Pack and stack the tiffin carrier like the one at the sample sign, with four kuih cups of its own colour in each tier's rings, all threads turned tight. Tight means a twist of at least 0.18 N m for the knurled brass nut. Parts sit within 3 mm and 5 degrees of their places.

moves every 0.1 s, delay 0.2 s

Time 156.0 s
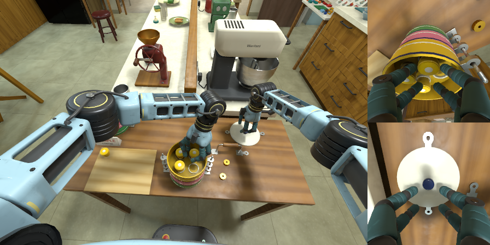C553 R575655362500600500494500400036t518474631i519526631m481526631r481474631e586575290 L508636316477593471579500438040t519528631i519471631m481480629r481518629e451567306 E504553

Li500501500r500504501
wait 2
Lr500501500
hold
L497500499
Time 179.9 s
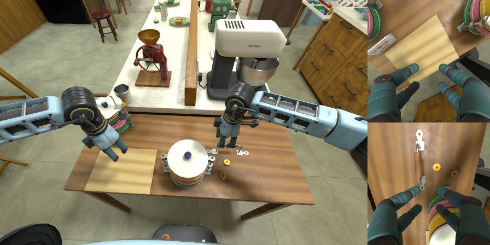C553 R542633331499600499493499400028t518478631i519522631m481521631r481479631e601567284 L441621313500600500579500439033t519525631i519475631m481475631r481524631e379554270 E504553

R524521509
R514513505r500499500
hold
hold
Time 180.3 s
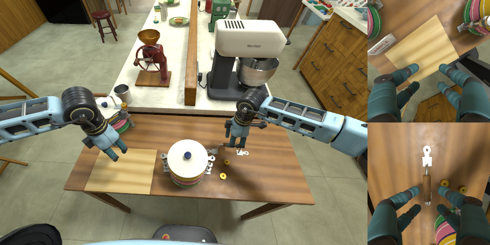C553 R552641335500600500494500400030t518477631i519523631m481523631r481478631e604569281 L441621313500600500579500439033t519525631i519475631m481475631r481524631e379554270 E504553

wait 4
R499499499
hold
hold
hold
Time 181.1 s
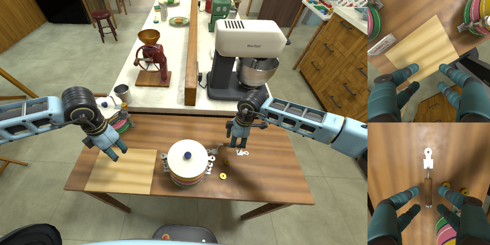C553 R553642335500600500494500400030t518477631i519523631m481523631r481477631e604570281 L441621313500600500579500439033t519525631i519475631m481475631r481524631e379554270 E504553

hold
R500507499
R500514499
R500519499
R500519499
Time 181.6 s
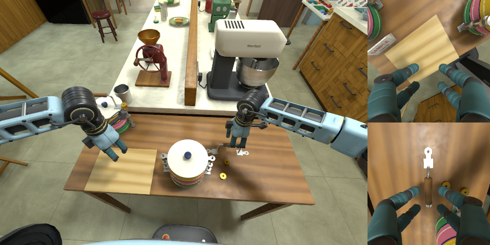C553 R553643335500600500494500400030t518477631i519523631m481523631r481477631e604570281 L442621313500600500579500439033t519525631i519475631m481475631r481524631e379554270 E504553

R500516499
R500513499
hold
hold
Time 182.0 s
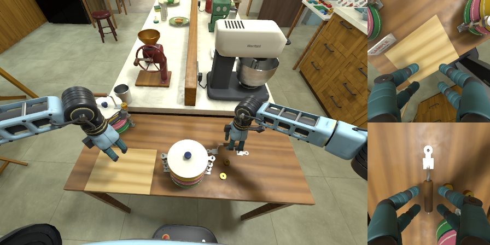C553 R553649335500600500494500400030t518477631i519523631m481523631r481477631e602572281 L442621313500600500579500439033t519525631i519475631m481475631r481524631e379554270 E504553

R500501499
Rt500506500i500495500m500496500r500505500
hold
Rt500506500i500495500m500496500
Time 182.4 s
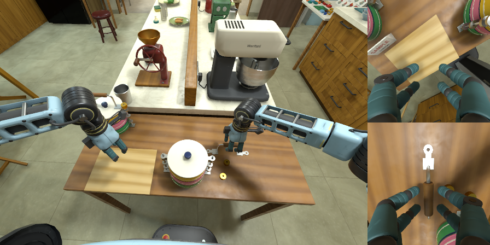C553 R553651335500600500494500400030t518477631i519523631m481523631r481477631e602573281 L442621313500600500579500439033t519525631i519475631m481475631r481524631e379554270 E504553

Rt500506500i500495500m500496500r500505500
Rt500506500i500495500m500496500r500504500
Rt500506500i500495500m500496500r500505500
Rt500500499i500500499m500496500r500505500
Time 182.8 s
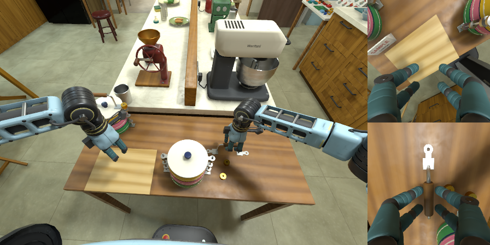C553 R552651335500600500494500400018t518484631i519518631m481518631r481482631e602573281 L441621313500600500579500439033t519525631i519475631m481475631r481524631e379554270 E504553

Ri500500499m500501500r500505500
Rt500509497i500488496m500491497r500508497
Rt500521491i500472487m500474487r500524487
Rt500529484i500459474m500460474r500537474
Rt500530481i500457469m500458470r500540470
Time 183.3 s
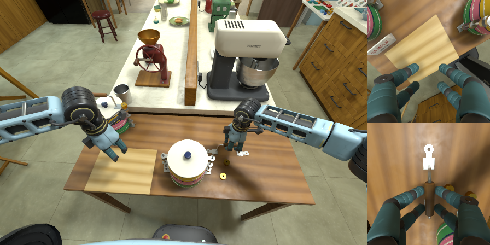C553 R552651336500600500494500400015t518486631i519517631m481517631r481486631e602573281 L442621313500600500579500439033t519525631i519475631m481475631r481524631e379554270 E504553

Rr500539471
Rt500529482
Ri500457469
hold
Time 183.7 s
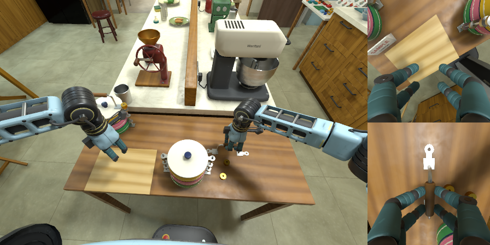C553 R552651335500600500494500400011t519489630i519516631m481515631r481488630e602573281 L442621313500600500579500439033t519525631i519475631m481475631r481524631e379554270 E504553

hold
R500489499
R500477499
R497464500e505485502
R493456500e503481505
R486448502
R478444502
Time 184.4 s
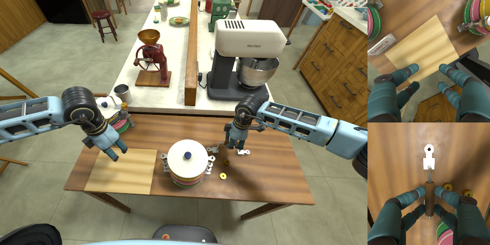C553 R552645335500600500493500400011t519489630i519516631m481515631r481488630e603571281 L441621313500600500579500439033t519525631i519475631m481475631r481524631e379554270 E504553

R468443501
R461445499
R454449495
R449453491
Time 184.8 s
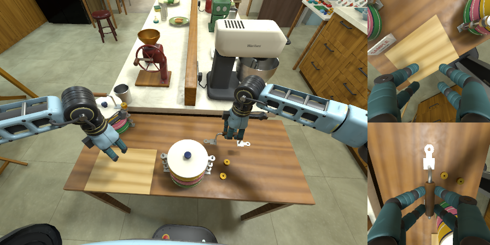C553 R546627336500600501493501400011t519489630i519516631m481515631r481488630e602564284 L441620313500600500579500439033t519525631i519475631m481475631r481524631e379554270 E504553

R445459484
R444464477
R445471469
R449478463
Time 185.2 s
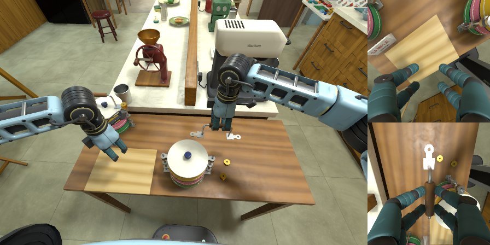C553 R530612334500600500493500400011t519489630i519516631m481515631r481488630e593559291 L442620313500600500579500439033t519525631i519475631m481475631r481524631e379554270 E504553

R455487458
R463496458
R474507463
R483516471i500457467
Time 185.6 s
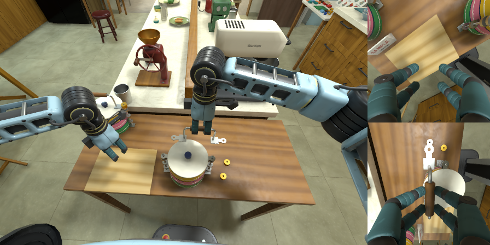C553 R512604324500600501494501400011t519489630i519516631m481515631r481488630e583557296 L442620313500600500579500439033t519525631i519475631m481475631r481524631e380554270 E504553

R491515482
hold
R500503496
hold
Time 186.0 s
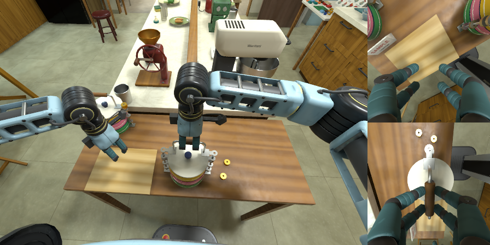C553 R505607314500600500494500400011t519489630i519515631m481515631r481488630e579559298 L442620313500600500579500439033t519525631i519475631m481475631r481524631e380554270 E504553

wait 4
R502500499
hold
hold
hold
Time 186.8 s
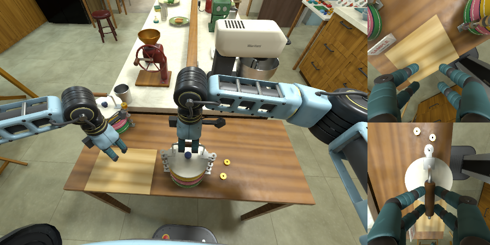C553 R504608313500600500494500400011t519489630i519515631m481515631r481488630e579559297 L442620313500600500579500439033t519525631i519475631m481475631r481524631e380554270 E504553

hold
R501500500499499500500
R501501501498498500500r500538472
R501503501
R501505500
R501506499
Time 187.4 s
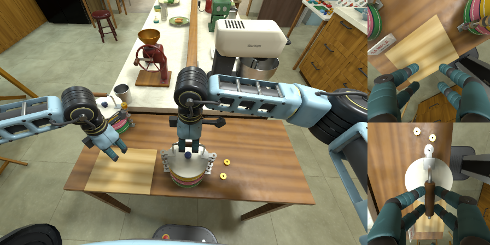C553 R505608313500600499494499400011t519489630i519515631m481515631r481488630e579559297 L442620313500600500579500439033t519525631i519475631m481475631r481524631e380554270 E504553

R501506499
R501505499
hold
hold
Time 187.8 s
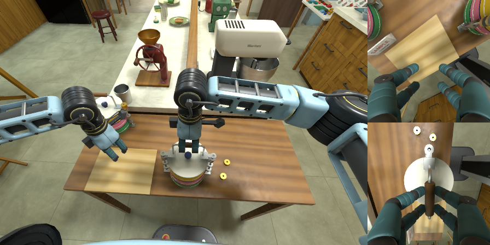C553 R504610314500600498495498400011t519489630i519515631m481515631r481488630e579560297 L442620313500600500579500439033t519525631i519475631m481475631r481524631e380554270 E504553

hold
hold
R501503498
R501506499
R501508499
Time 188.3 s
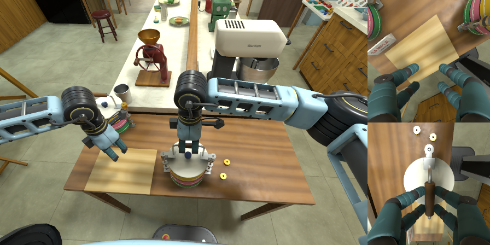C553 R504611314500600498495498400011t519489630i519515631m481515631r481488630e579561297 L442620313500600500579500439033t519525631i519475631m481475631r481524631e380554270 E504553

R501507499t500523488i500464478m500467480r500530482
R501505499t500508497i500486495m500488495r500511495
Rt500499500i500501500m500501500r500499500
Rt500497500i500503500m500503500r500497500
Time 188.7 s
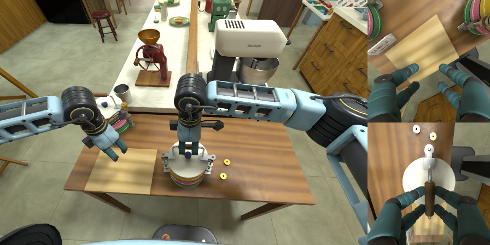C553 R504614314500600498495498400011t519489630i519516631m481515631r481488630e579562297 L442620313500600500579500439033t519525631i519475631m481475631r481524631e380554270 E504553

Rt500496500i500505500m500505500r500495500
Rt500490500i500508500m500508500r500491500
hold
Rt500494500i500502500m500503500
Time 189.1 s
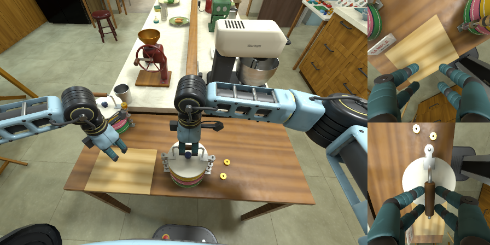C553 R504614314500600498495498400018t519485631i519519631m481518631r481485631e579562297 L442620313500600500579500439033t519525631i519475631m481475631r481524631e380554270 E504553

hold
Rm500499500
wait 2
R501489499
R502479498
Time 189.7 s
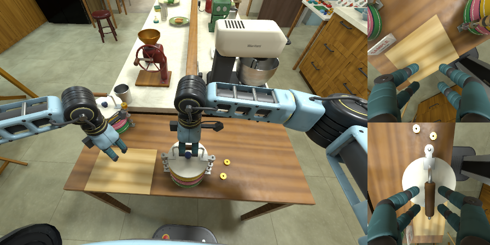C553 R504614314500600498495498400031t519477631i519523631m481524631r481477631e579562297 L442620313500600500579500439033t519525631i519475631m481475631r481524631e380554270 E504553

R507469497500500501500
R515468495500500503500
R530478493500500505500
R543492490500500507500t500498500i500502500m500502500r500498500
